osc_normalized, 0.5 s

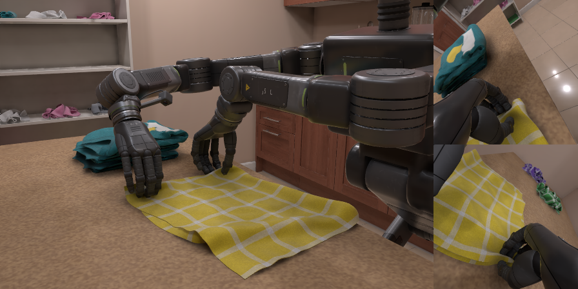R 582 -149 833, 0 7 -100, 3 100 7, 10, tips 16 39 121, 21 62 124, 4 67 124, -12 65 122, -28 67 109. L 401 -161 834, -1 8 -100, -9 99 8, 13, tips 16 -38 121, 21 -64 124, 4 -69 124, -13 -67 121, -28 -68 109. Base. Camera 855 551 1122, -51 -82 -26, -85 53 -1

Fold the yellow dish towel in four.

[0.002, 0.024, 0.003, 0.000, 0.000, 0.000, 1.00, -0.001, 0.028, -0.004, 0.000, -0.031, -0.007, 0.000, -0.020, -0.003, 0.000, -0.028, 0.000, -0.001, -0.022, 0.000, 0.002, 0.028, 0.000, 0.000, 0.000, 0.000, 1.00, 0.000, -0.036, -0.004, 0.000, 0.033, -0.003, 0.000, 0.041, -0.002, 0.000, 0.036, 0.000, 0.000, 0.033, 0.000, 0.000, 0.000, 0.000]
